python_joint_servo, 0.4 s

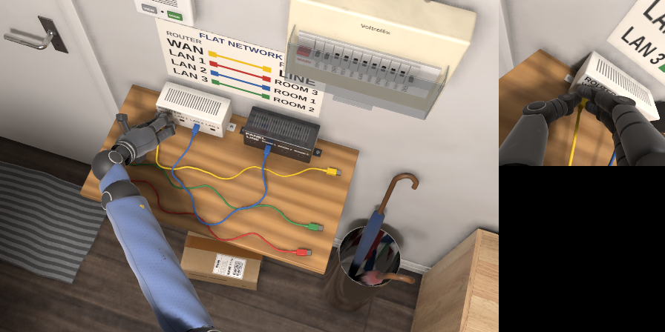R joints 5 54 -34 106 13 -56 122, 775 -518 55, 75 -32 -57, -6 -90 43, 0, tips 0 -11 176, 15 1 174, -15 16 178. Torso joints 922. Base. Camera 34 -766 1432, 40 0 -91, 0 -100 0
arm.servo_j([0.090, 0.935, -0.596, 1.853, 0.231, -0.970, 2.137])
arm.gripper.move(0.000)
arm.move_thumb(0.000, -0.011, 0.176)
arm.move_index(0.015, 0.001, 0.174)
arm.move_middle(-0.015, 0.016, 0.178)
torso.move(0.922)
base.move(0.000, 0.000, 0.000)

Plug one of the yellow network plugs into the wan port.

arm.servo_j([0.081, 0.874, -0.674, 1.778, 0.597, -0.788, 1.890])
arm.move_thumb(0.000, 0.012, 0.163)
arm.move_index(0.015, -0.009, 0.169)
arm.move_middle(-0.015, -0.010, 0.166)
torso.move(0.923)
